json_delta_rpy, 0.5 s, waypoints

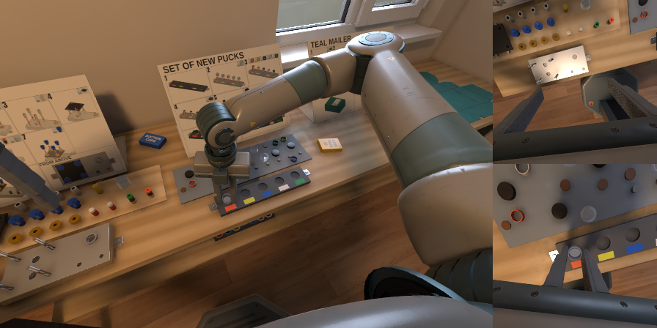R 452 -63 789, 0 0 -100, -33 -94 0, 26. L 389 296 1014, 0 0 -100, 0 -100 0, 128. Camera 129 -22 1310, 62 -19 -76, -29 -96 0

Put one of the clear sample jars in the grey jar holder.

{"right": {"position": {"x": 0.1, "y": -0.1, "z": -3.8}, "rotation": {"roll": -0.1, "pitch": 0.1, "yaw": -0.5}, "grip": 0.32}, "left": {"position": {"x": 0.1, "y": -0.2, "z": 0.0}, "rotation": {"roll": 0.1, "pitch": -0.1, "yaw": 0.0}}}
